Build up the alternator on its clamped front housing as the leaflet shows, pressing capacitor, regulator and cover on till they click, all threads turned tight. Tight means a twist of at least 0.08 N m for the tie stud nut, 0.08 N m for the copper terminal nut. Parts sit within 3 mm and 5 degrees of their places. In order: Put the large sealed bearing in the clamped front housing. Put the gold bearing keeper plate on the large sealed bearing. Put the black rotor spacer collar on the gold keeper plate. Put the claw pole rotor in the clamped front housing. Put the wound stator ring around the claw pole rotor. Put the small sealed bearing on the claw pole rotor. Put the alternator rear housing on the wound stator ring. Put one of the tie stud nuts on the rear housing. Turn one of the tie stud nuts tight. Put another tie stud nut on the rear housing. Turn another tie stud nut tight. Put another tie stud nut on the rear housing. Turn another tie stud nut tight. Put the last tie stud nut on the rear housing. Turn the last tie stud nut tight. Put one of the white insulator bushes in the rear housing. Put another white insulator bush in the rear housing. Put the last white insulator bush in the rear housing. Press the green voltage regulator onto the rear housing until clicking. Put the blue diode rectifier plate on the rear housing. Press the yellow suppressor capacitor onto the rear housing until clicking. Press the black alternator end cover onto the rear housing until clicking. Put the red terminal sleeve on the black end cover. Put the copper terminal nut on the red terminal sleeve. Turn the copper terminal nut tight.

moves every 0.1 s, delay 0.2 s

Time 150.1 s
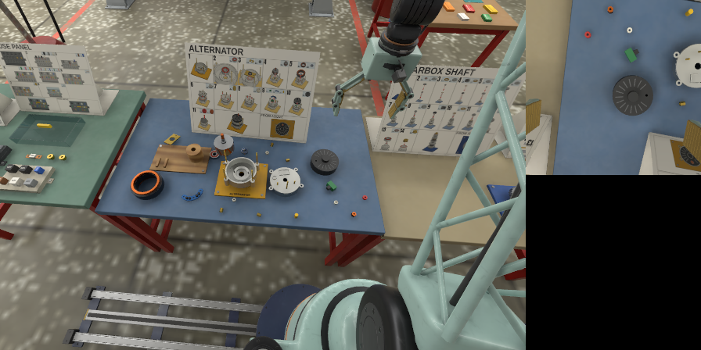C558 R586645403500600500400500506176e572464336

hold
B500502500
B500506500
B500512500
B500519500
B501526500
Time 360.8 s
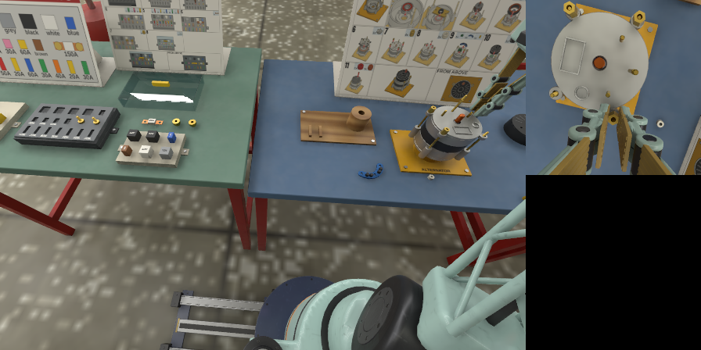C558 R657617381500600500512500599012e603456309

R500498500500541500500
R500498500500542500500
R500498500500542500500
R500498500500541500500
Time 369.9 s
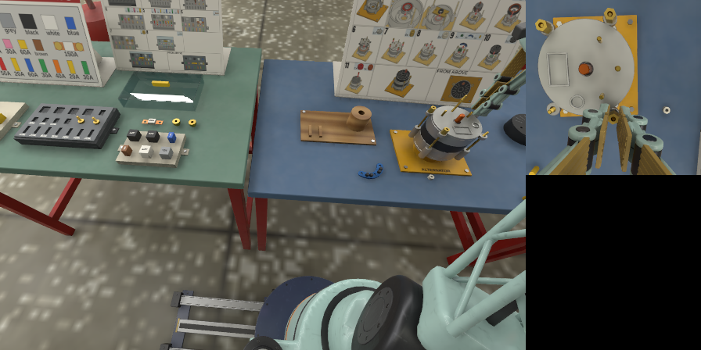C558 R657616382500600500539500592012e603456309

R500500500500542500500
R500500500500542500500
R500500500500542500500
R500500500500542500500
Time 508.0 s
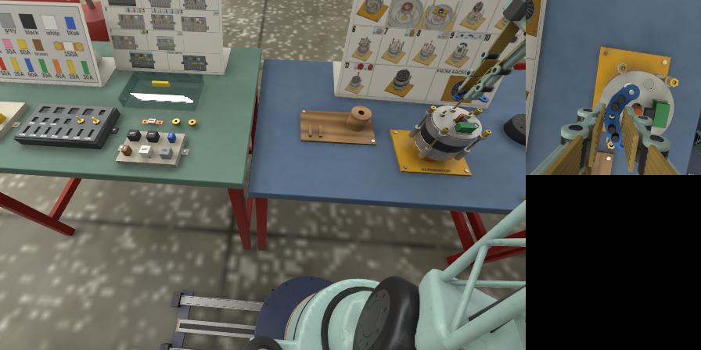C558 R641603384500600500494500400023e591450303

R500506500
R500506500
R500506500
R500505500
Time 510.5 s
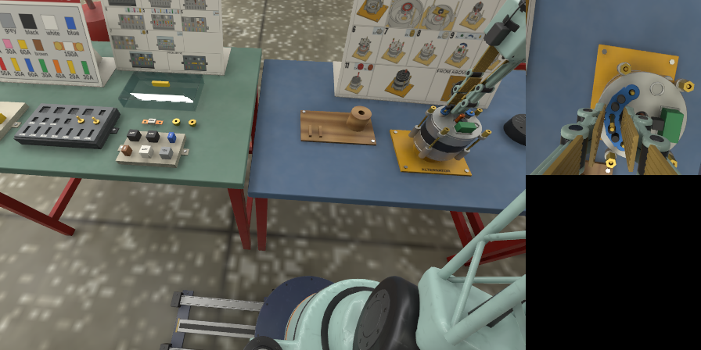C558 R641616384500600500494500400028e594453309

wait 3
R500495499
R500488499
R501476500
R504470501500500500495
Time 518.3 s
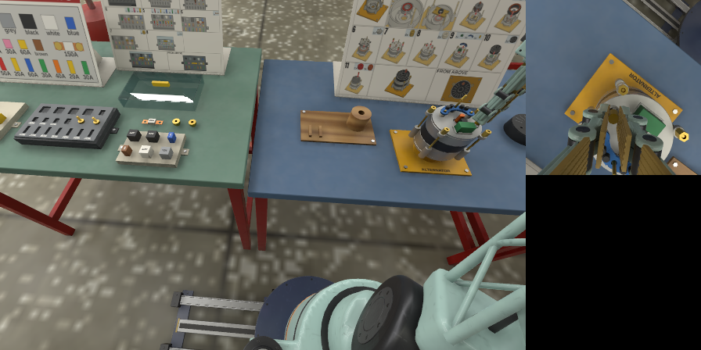C558 R651614370500600498410499457012e597451301

hold
R500500500
hold
hold
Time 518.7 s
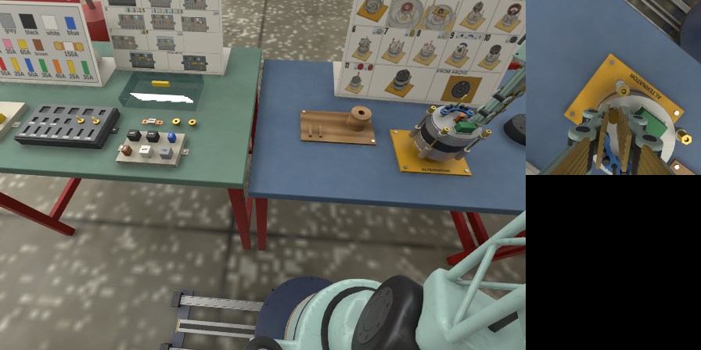C558 R651615370500600498410499457012e598451301

R500501500
R500503500
R500505500
R500508500
R500510500
R500511500
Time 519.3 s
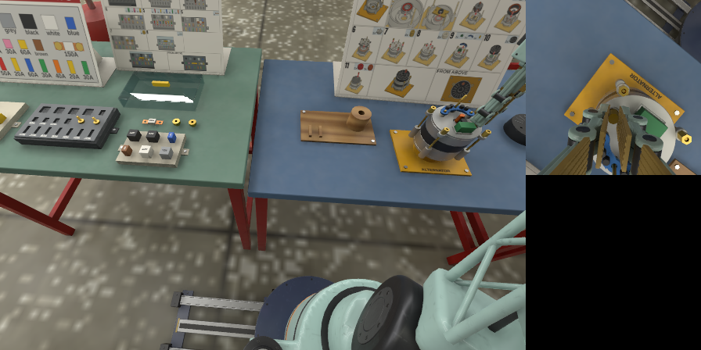C558 R651615370500600498410500457012e598451302

R500513500
R500501500
hold
R500500500
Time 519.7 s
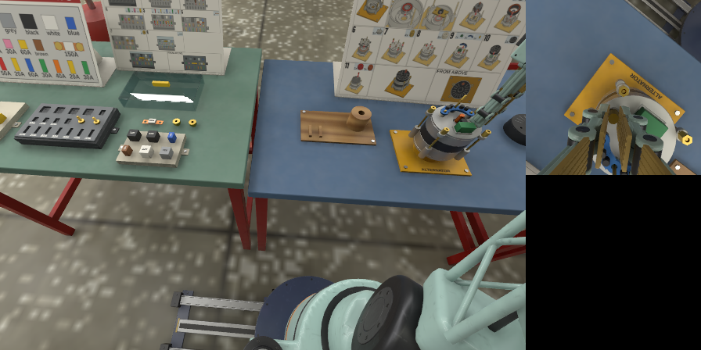C558 R651615370500600498410500457012e598451301

hold
hold
hold
R500498500
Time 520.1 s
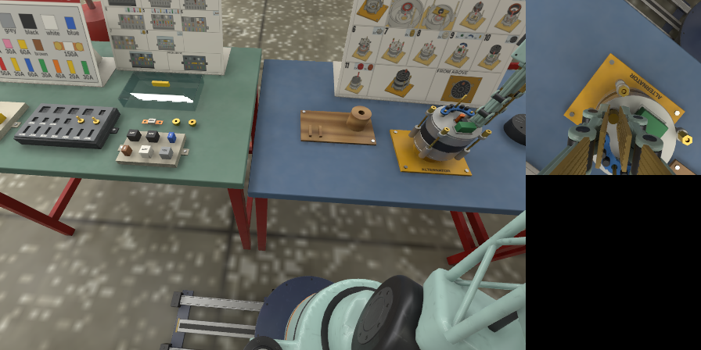C558 R651615370500600498410500457012e598451302

R500497500
hold
R500497500
hold
hold
hold
R500500500
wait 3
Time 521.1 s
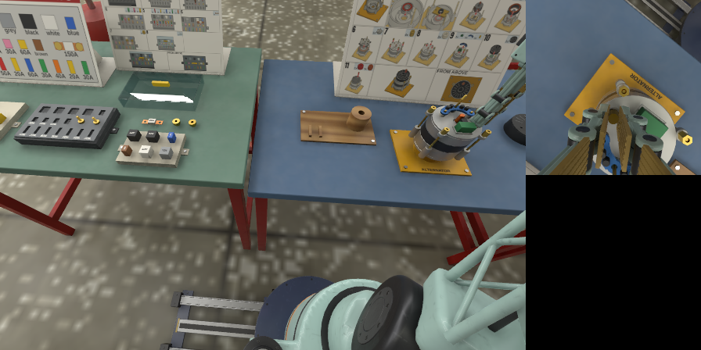C558 R651615370500600498410499457012e598451302

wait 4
R500500500500500500510
R500500500500500500508
hold
hold
hold
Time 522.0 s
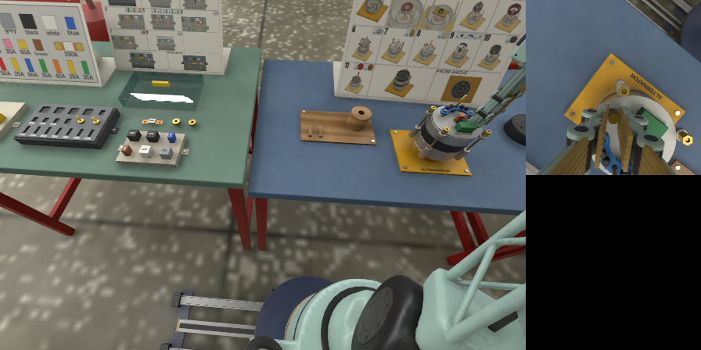C558 R651615370500600498410500457022e598451302

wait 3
R500493500
R500485500
R502479500500499500500
R507480502500498501526
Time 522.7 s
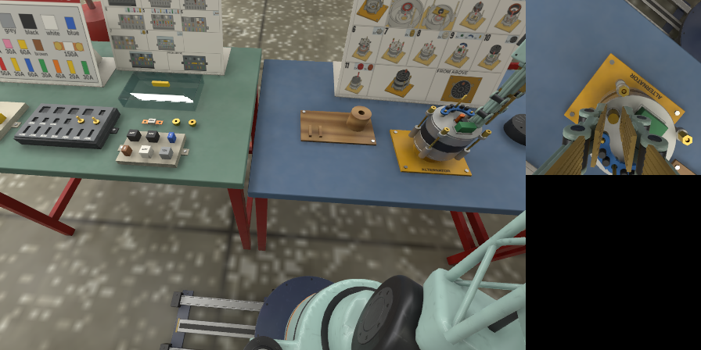C558 R651614370500600498410500457021e597450300

R517484505500495501500
R529489509500492500500
R542497514500488500500
R551503517500485500500
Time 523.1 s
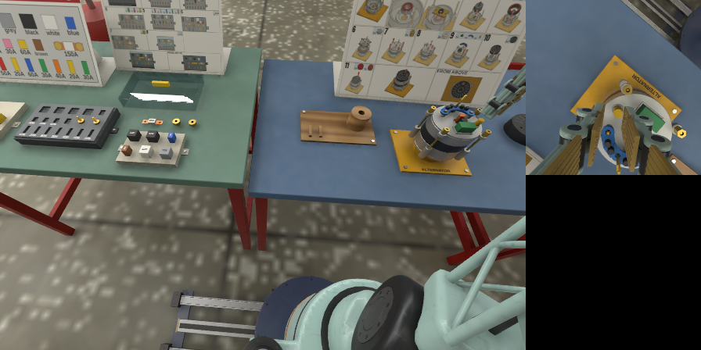C558 R656606371500600499412499452039e598450299

R558508518500483500500
R559511518500483499500
R560514519501483499500
R559516519501483498500
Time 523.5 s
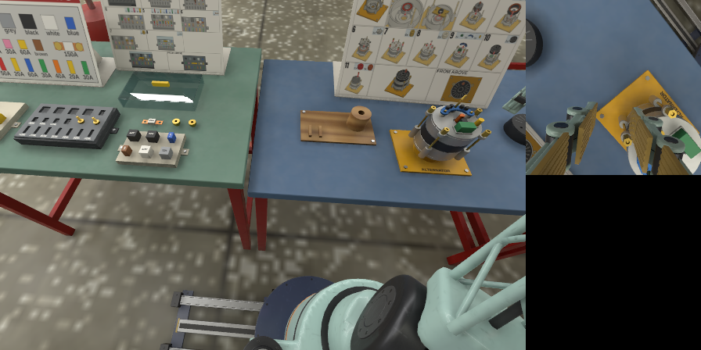C558 R677606378499600498425498434047e613460307

R559517519502483498500
R558518518502484498500
R558519518502484498500
R555520518502485498500
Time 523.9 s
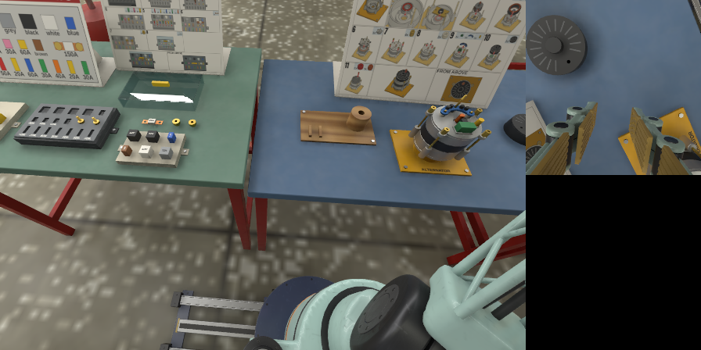C558 R701612386498600498443497418047e631473316

R549518516502486498500
R542517513501488497500
R533514510501491497500
R525512509502493497500
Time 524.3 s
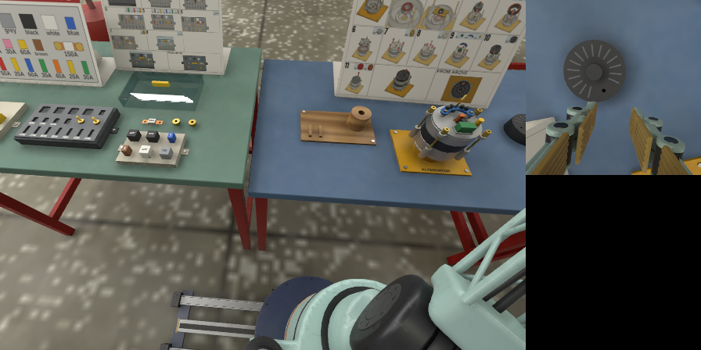C558 R723620393497600499462498408047e645489323

R517509507502495498500
R511505504501497498500
R505503502
hold
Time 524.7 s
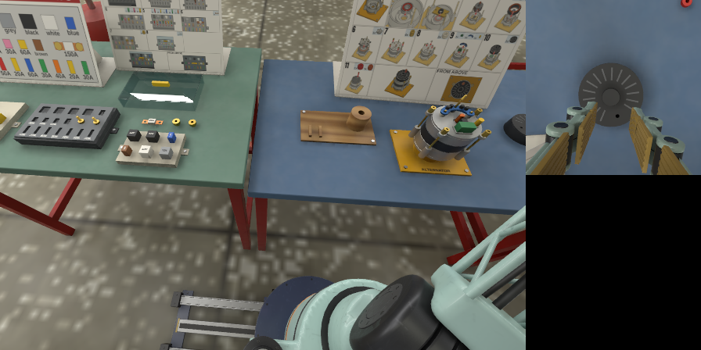C558 R732624396498600499471499404047e650495326

R500501500501500499500
hold
hold
R500504500500499500500
